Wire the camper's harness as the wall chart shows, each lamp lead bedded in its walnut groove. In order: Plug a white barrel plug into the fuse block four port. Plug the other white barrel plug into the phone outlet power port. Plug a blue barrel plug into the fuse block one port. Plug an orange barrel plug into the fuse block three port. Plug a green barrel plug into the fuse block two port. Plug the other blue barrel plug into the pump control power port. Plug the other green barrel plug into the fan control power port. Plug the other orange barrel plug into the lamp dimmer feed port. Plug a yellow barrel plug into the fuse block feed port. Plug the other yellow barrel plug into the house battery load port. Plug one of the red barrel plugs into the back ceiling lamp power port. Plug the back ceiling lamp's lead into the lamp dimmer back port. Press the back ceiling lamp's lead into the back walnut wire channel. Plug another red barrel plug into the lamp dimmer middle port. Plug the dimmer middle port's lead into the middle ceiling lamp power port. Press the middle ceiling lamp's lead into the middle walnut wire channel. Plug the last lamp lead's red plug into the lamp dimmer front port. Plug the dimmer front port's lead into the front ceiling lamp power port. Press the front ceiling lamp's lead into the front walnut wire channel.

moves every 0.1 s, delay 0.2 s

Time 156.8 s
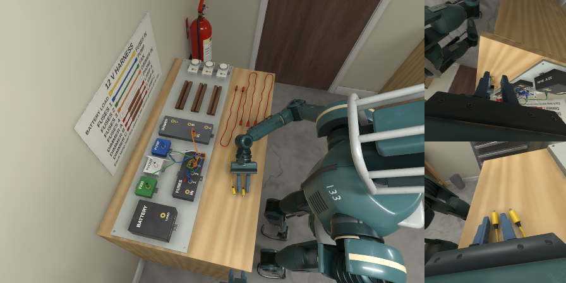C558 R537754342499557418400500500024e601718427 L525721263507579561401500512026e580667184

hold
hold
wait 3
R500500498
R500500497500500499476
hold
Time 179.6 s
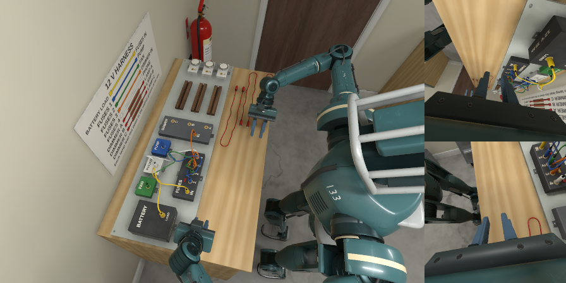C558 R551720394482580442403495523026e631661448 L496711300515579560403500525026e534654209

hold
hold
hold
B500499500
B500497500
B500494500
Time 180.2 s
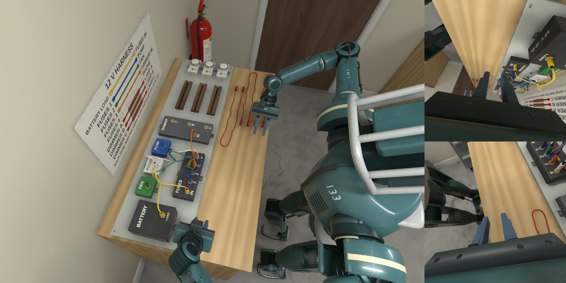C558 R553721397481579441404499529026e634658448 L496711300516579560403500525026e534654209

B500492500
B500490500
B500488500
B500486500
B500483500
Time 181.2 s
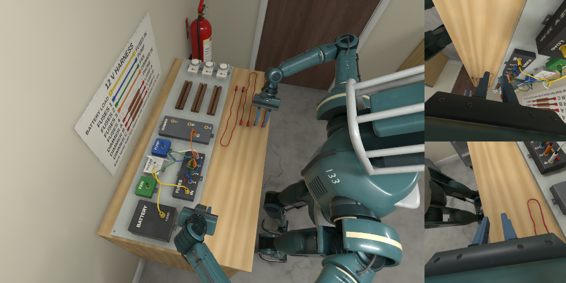C558 R556721409482579441404499529026e636658460 L499711313515579560403500525026e537654222

B500472500
B500470500
B501469500
B501468500
B500467500
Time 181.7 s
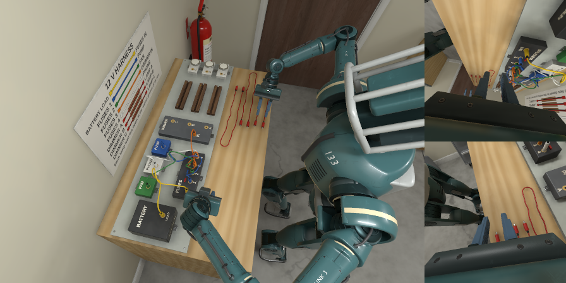C558 R559721424481579442404499529026e640658475 L502711327516579560403500525026e539654237

B500465499
B500464499
B500462500
B500462500
B500462500
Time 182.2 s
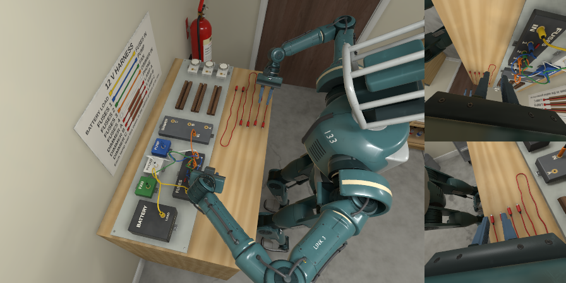C558 R563721442481579442404499530026e643658493 L505711346516579560403500526026e543654255

B500461500
B500460500
B500460499
B500460499
B500460500
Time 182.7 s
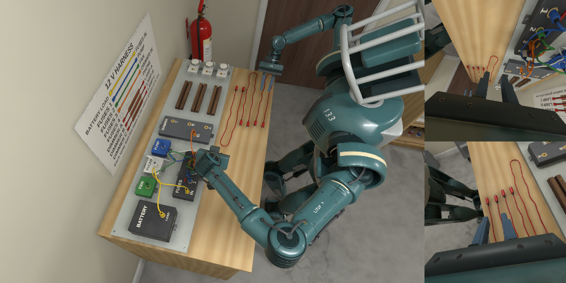C558 R567721463481579442404499529026e648658514 L510711367516579560403500526026e547654276

B501460500
B501460500
B500460499
B500460499
B500461500
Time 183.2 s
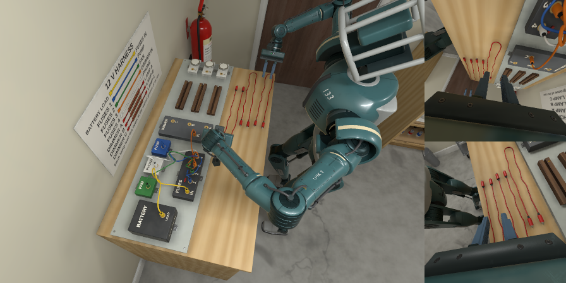C558 R572721485481579442405499530026e652658535 L514711388516579560403500526026e551654297

B500463500
B500463500
B500464500
B500465500
B500466499
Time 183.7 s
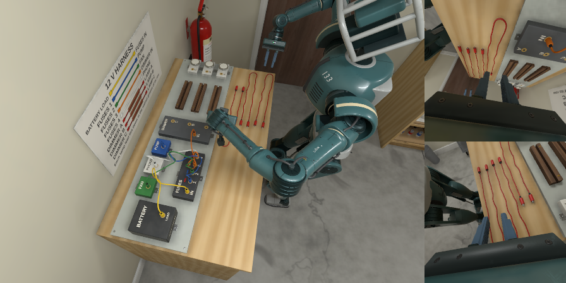C558 R576721505481579442405499530026e657658556 L518711409516579560403500526026e556654318

B500468499
B500469500
B500470500
B500471500
B501473500
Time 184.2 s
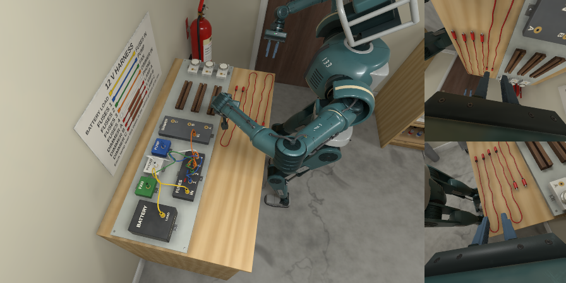C558 R580721523481579442405499530026e661658574 L522711427516579560403500526026e559654336

B501476500
B500478500
B500480500
B500481500
B500483499
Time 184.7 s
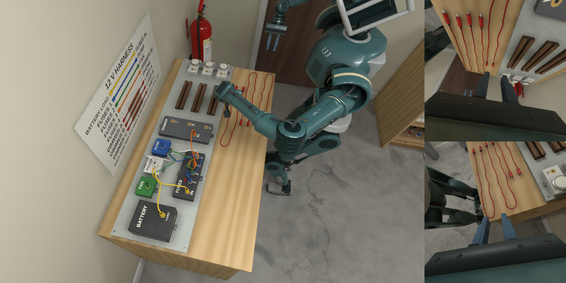C558 R583721537481579442405499530026e664658587 L525711441516579560403500526026e562654350

B500485499
B500488500
B500490500
B500492500
B500494500
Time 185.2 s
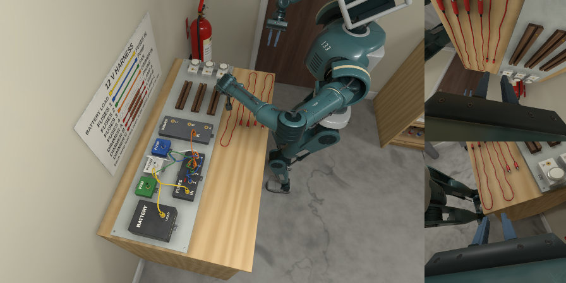C558 R585721546481579442405499530026e666658596 L527711450516579560403500526026e564654359

B500496500
hold
hold
B500499500
B500498500
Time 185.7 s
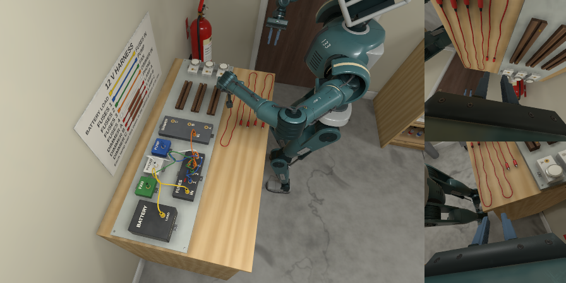C558 R586721549481579442405499530026e666658599 L527711453516579560403500526026e564654362

B500497500
B500496500
B500494500
B500494500
B500493500
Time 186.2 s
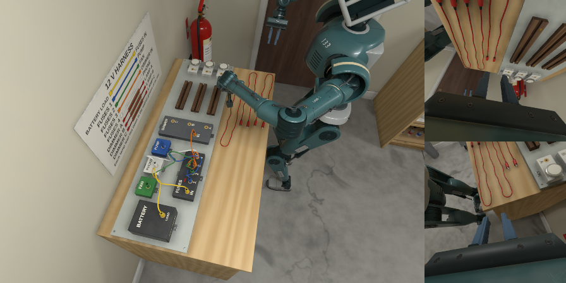C558 R586721550481579442405499530026e667658600 L528711454516579560403500526026e565654363

B500493500
B500492500
B500491500
B500491500
B500491500
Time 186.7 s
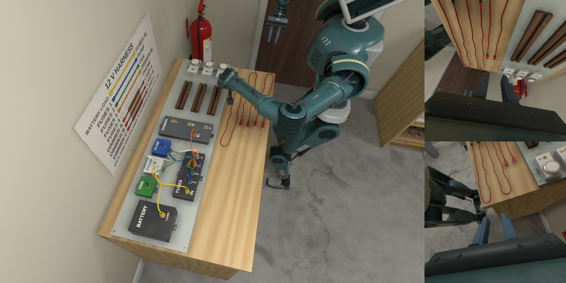C558 R587721554481579442405499530026e667658604 L528711458516579560403500526026e565654367

B500490500
B500489500
B500489500
B500490500
B500490500
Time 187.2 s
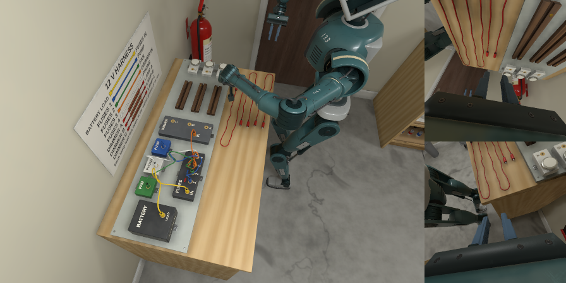C558 R588721559481579442405499530026e668658609 L529711463516579560403500526026e567654372

B500489500
B500489500
B500490500
B500490500
B500490500
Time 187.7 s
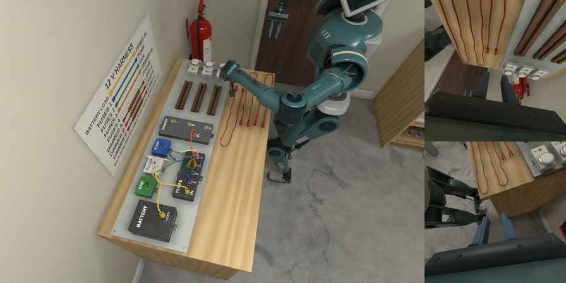C558 R589721565481579442405499530026e670658615 L531711469516579560403500526026e568654378

B500491500
B500491500
B500492500
B500492500
B500493499
